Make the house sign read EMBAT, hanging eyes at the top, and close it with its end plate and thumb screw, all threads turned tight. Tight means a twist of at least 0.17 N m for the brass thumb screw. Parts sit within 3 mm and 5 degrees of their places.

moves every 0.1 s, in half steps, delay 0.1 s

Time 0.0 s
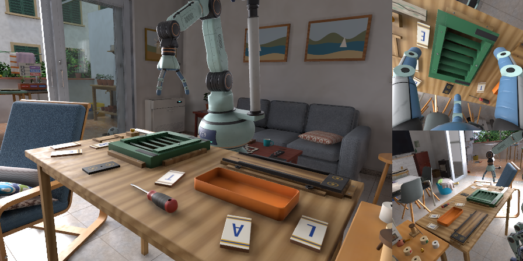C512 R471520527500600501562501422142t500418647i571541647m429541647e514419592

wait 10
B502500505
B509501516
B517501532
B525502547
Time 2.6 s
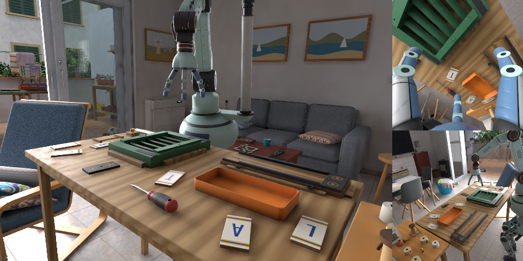C512 R490520486500600500589501454142t500418647i571541647m429541647e502419563

hold
R488510515501512502500t500507500i494497500m506497500
R475522535503526505500t500512500i490494500m510494500
R461532553505542508500t500511500i490494500m510494500
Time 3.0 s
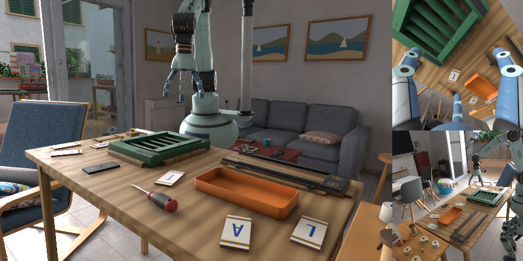C512 R487522489498600502584503446134t500425647i565538647m435538647e502418564

R452540566508552509500t500509499i491495499m509495499
R446544572511556510500t500506500i491495500m509495500
R445546573513558509500t500505500i490495500m510495500
R445544573511558507500t500505500i490494500m510494500
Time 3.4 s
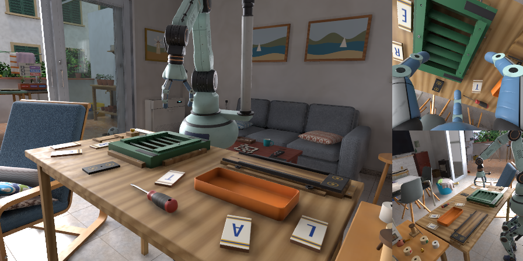C512 R476532504494599510554512417110t500435647i553531647m446531647e501418566

R443544574511558507500t500507500i490494500m510494500
R445546573515558505500t500508500i490494500m510494500
R445546573515558505500t500508500i496498500m504498500
R443546571514558503500t500508500i496498500m504498500
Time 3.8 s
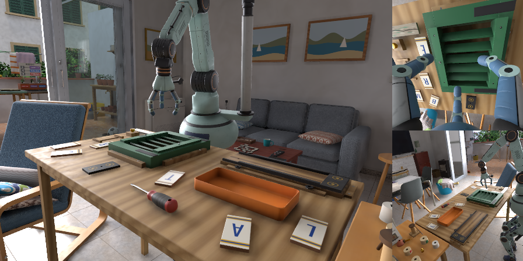C512 R465540519497598521518521404089t500442647i543525647m457525647e498419563

R443546574514558500500t500508500i497498500m503498500
R443544574515556498500t500509500
R443544571515556498500t500504500i490494499m510494499
R442546572515558498500t500503500i499499500m501499500
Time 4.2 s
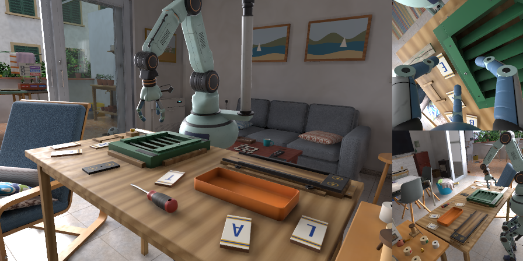C512 R452550535509595530476531408077t500453647i540523647m460523647e488423558

R442548572512556497500t500508499i491495498m509495498
R449556565510546496500t500501500i503502500m497502500
R458564553508536497500
R472560534504518500500
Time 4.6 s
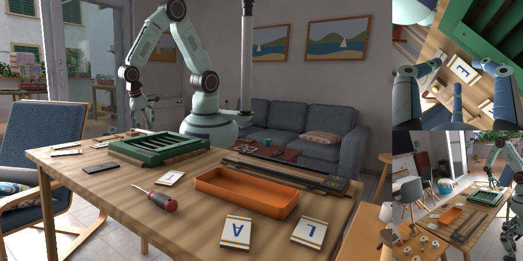C512 R441562550524592531445540427067t500457646i535520646m465520646e471431555

R486548519t500499500
R495526508500500500500
hold
hold
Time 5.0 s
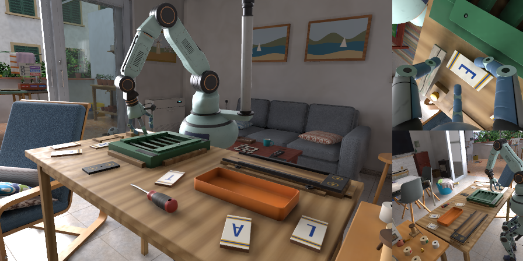C512 R438571554527591531441541431074t500455647i539522646m461522646e462438553

hold
R499508503
R500516507
R500522507
R498524504
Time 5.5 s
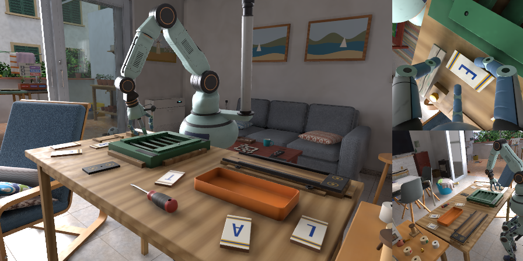C512 R438572555527591531441541430074t500455647i539522646m461522646e461439553

R497522502
R498516501
R495508503
R493502504
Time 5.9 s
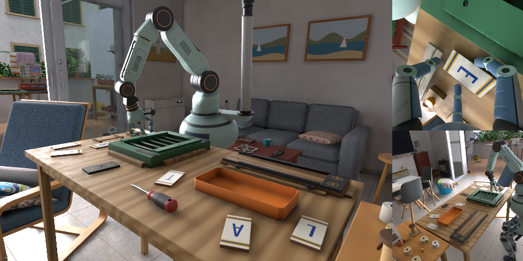C512 R437577556527591531441541430073t500455647i539522646m462522646e458442551

R493502507
R494502506t500505496i496498496m505497495
R495504503t500505495i499500500m505497494
R498508501t500506494i500501501m504498494
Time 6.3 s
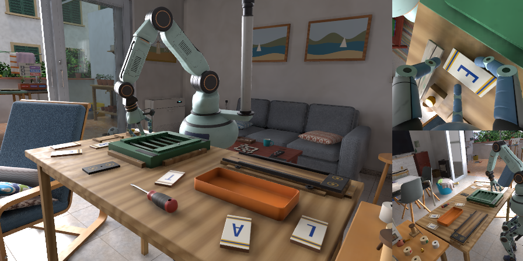C512 R436577557527591531441541430068t500458645i538521645m465520644e457442552

R500508500t500505494m503498494
R501510502501500502500t500505494i502502502m504498494
R501514502m504498494
R502516503m504498496
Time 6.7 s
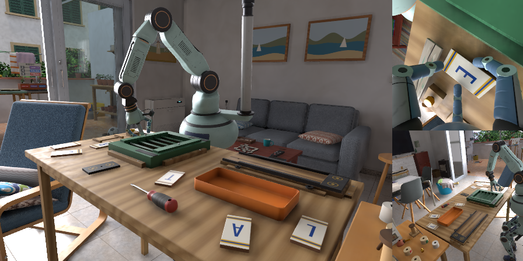C512 R436578557526592530441540430060t500464638i537519645m469518637e456442552

R502520503t500501499m504498497
R503520505t500501499m504498499
R504518507t500502498m503498499
Rt500498503m504497500
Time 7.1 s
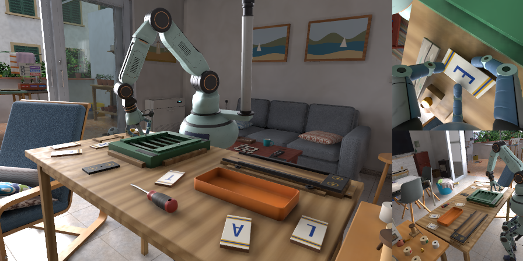C512 R435579556527592529441539430053t500466635i537516643m475515633e456443552

Rt500496505m504497500
Rt500496504m504497500
Rm504498500
Rm504498500
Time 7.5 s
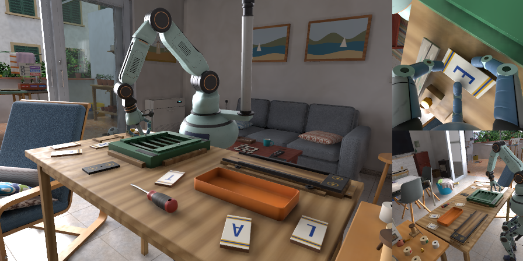C512 R435579556527592528441539430052t500462639i537516643m479512633e456443552

Rm504498500
Rm504498500
R504508507m504498500
R504498507m504498500
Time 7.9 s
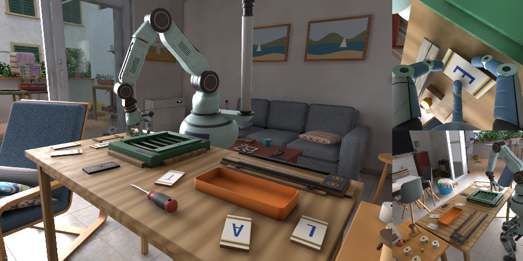C512 R435579556527592528441539430049t500462639i537516643m483510633e456443552

R506492506m504497500
R504484502m504497500
R503468501m504497500
R500456500m505498500
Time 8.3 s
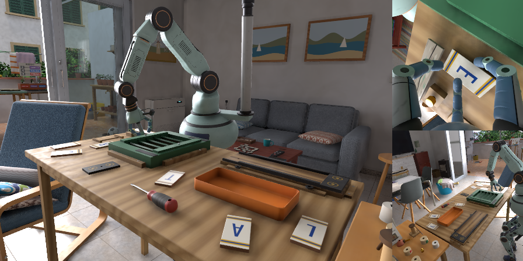C512 R436576557526592530441540430049t500462639i539522647m487507633e457441553

R500454500m505498500
R500460500m505498500
R501476502m505497500
R501492502t500503498i498499500m501499499
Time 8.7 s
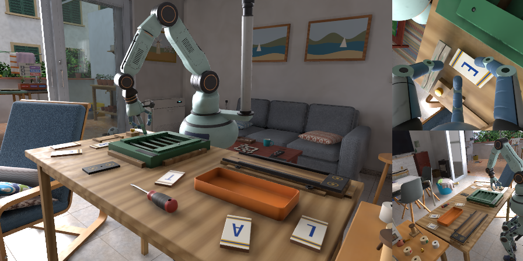C512 R436566557526592531441540430044t500462639i539522647m493504633e464435556

Rt500506497i493496499m503498497
Rt500505495i495498495m502499500
Rt500503495i496498494
Ri499499494
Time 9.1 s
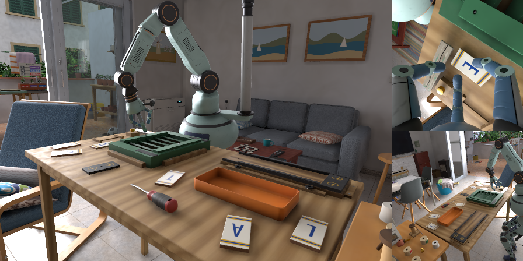C512 R436566557526591531441541430035t500467636i534520645m496503631e464435556

Ri498499494
Rt500501500i497498494
Rt500503500i496498494
Rt500504500i496498495
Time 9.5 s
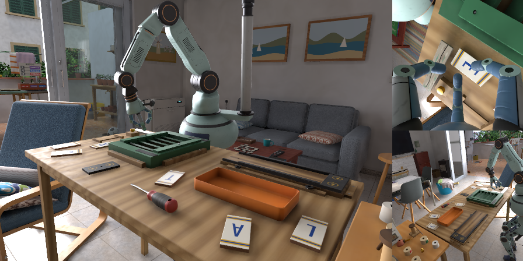C512 R436566557526591531441541431032t500468633i531518637m497502633e464435556

Ri496498497
Ri496498499
Rt500506500i495497500
Rt500507500
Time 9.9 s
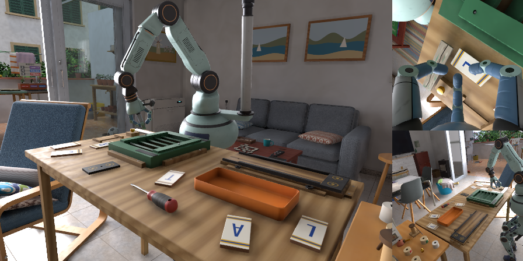C512 R436566557526591531441541431025t500472633i526515633m497502633e464435556

Rt500507500i496497500
Rt500506500i496497500
Rt500505500i495497500
Rt500505500i495498500
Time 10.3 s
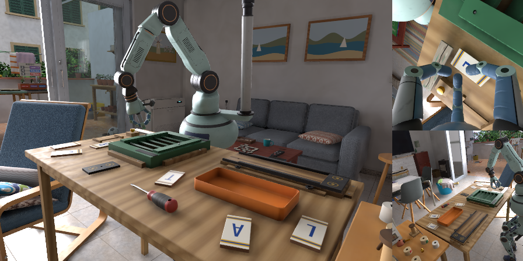C512 R436566557526591531441541431016t500480633i521512633m497502633e464435556

Rt500505500i495498500
Rt500505500i495497500
Rt500505500i496497500
Rt500505500i495497500
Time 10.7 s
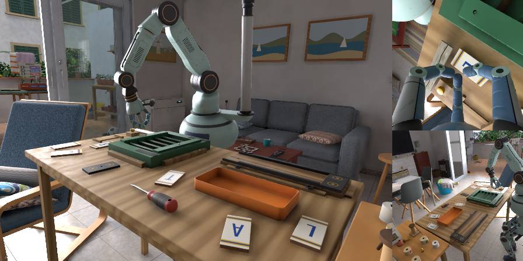C512 R436566557526591531441541431008t500486633i516509633m497502633e464435556

Rt500505500i495497500
Rt500496500i500500499m491505500
R502508499t500483500i512507500m480511500
R502516499t500477503i523513508m471516508
